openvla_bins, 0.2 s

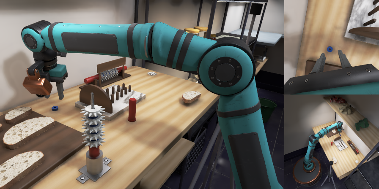R -324 2 813, -4 82 58, 99 10 -7, 42. Base. Camera 430, 6 -91 -42

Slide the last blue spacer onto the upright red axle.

126 129 133 127 128 128 97 128 128 128
